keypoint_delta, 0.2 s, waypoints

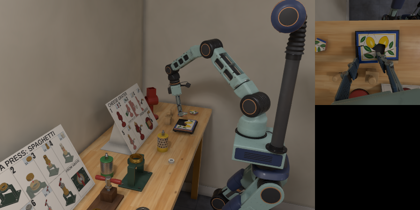R 166 686 1774, 23 97 -2, -4 -1 -100, 60. Base. Camera 782, 1 34 94, 100 -3 0

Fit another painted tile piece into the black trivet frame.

R503530516506499491500500510
